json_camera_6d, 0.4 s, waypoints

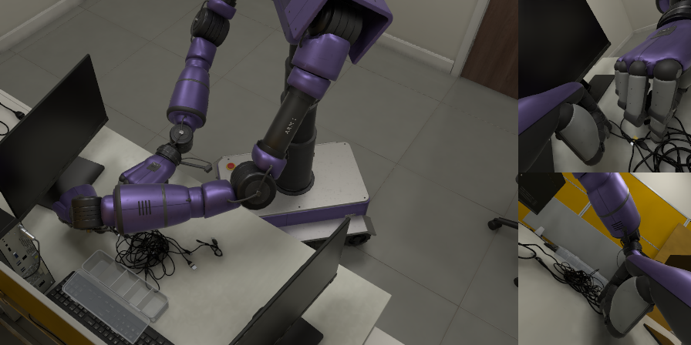R -405 178 1808, -35 91 21, -36 8 -93, 0, tips 37 77 140, 30 85 218, 10 77 130, -17 70 116, -39 68 105. L -539 172 1805, -4 59 81, 55 68 -47, 0, tips 37 -77 141, 30 -84 218, 11 -76 130, -17 -70 116, -39 -67 104. Camera 2286, 2 -63 -78
{"right": {"position": [-0.405, 0.178, 1.808], "rotation": [0.866, 0.401, -0.300, -0.358, 0.076, -0.931], "gripper": 0.000, "thumb": [0.037, 0.077, 0.140], "index": [0.030, 0.085, 0.218], "middle": [0.010, 0.077, 0.130], "ring": [-0.017, 0.070, 0.116], "little": [-0.039, 0.068, 0.105]}, "left": {"position": [-0.539, 0.172, 1.805], "rotation": [0.831, -0.428, 0.355, 0.555, 0.683, -0.475], "gripper": 0.000, "thumb": [0.037, -0.077, 0.141], "index": [0.030, -0.084, 0.218], "middle": [0.011, -0.076, 0.130], "ring": [-0.017, -0.070, 0.116], "little": [-0.039, -0.067, 0.104]}}

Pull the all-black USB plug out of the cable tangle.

{"right": {"position": [-0.406, 0.179, 1.810], "rotation": [0.865, 0.401, -0.300, -0.359, 0.078, -0.930], "gripper": 0.000, "thumb": [0.036, 0.077, 0.141], "index": [0.030, 0.082, 0.217], "middle": [0.010, 0.076, 0.130], "ring": [-0.017, 0.070, 0.116], "little": [-0.038, 0.068, 0.105]}, "left": {"position": [-0.560, 0.161, 1.815], "rotation": [0.830, -0.426, 0.361, 0.556, 0.684, -0.472], "gripper": 0.000, "thumb": [0.037, -0.078, 0.141], "index": [0.029, -0.088, 0.220], "middle": [0.011, -0.076, 0.130], "ring": [-0.017, -0.070, 0.116], "little": [-0.039, -0.067, 0.104]}}
